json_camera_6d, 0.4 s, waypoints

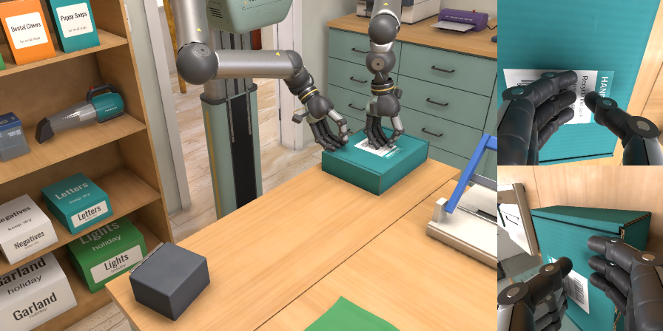R 262 -70 1250, 54 83 -12, -41 38 83, 16, tips 0 -18 145, 23 17 147, 0 17 147, -23 17 147. L 391 -68 1242, 19 90 40, 65 20 -74, 8, tips 0 14 145, 23 -12 147, 0 -12 147, -23 -13 147. Base. Camera 706, -7 -85 -52
{"right": {"position": [0.262, -0.070, 1.250], "rotation": [-0.737, 0.395, -0.549, -0.411, 0.383, 0.827], "gripper": 0.016, "thumb": [0.000, -0.018, 0.145], "index": [0.023, 0.017, 0.147], "middle": [0.000, 0.017, 0.147], "ring": [-0.023, 0.017, 0.147]}, "left": {"position": [0.391, -0.068, 1.242], "rotation": [0.739, -0.396, 0.545, 0.648, 0.196, -0.736], "gripper": 0.008, "thumb": [0.000, 0.014, 0.145], "index": [0.023, -0.012, 0.147], "middle": [0.000, -0.012, 0.147], "ring": [-0.023, -0.013, 0.147]}, "base": [0.000, 0.000, 0.000]}

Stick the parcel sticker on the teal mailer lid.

{"right": {"position": [0.262, -0.067, 1.252], "rotation": [-0.738, 0.392, -0.550, -0.407, 0.391, 0.825], "gripper": 0.020, "thumb": [0.000, -0.018, 0.145], "index": [0.023, 0.020, 0.148], "middle": [0.000, 0.020, 0.148], "ring": [-0.023, 0.021, 0.148]}, "left": {"position": [0.371, -0.075, 1.263], "rotation": [0.742, -0.400, 0.538, 0.644, 0.201, -0.738], "gripper": 0.011, "thumb": [0.000, 0.014, 0.145], "index": [0.023, -0.016, 0.148], "middle": [0.000, -0.015, 0.148], "ring": [-0.023, -0.014, 0.148]}, "base": [0.000, 0.000, 0.000]}
